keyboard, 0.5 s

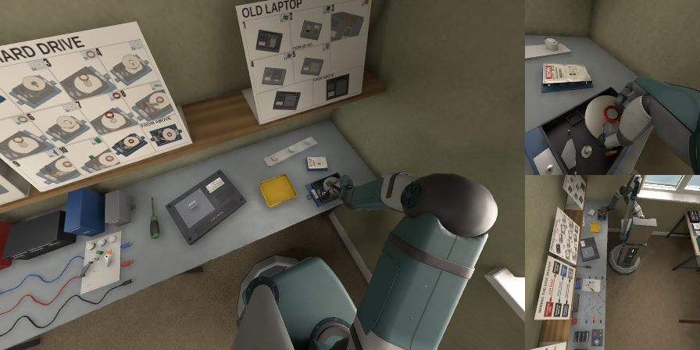R 344 775 353, -24 94 25, 71 0 70, 28, tips 16 17 107, 16 77 107, 7 43 74. Base. Head 68 62. Camera 801, 0 88 47, 100 0 0

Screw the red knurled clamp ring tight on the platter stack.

> d3 s2 k8 q16 l10
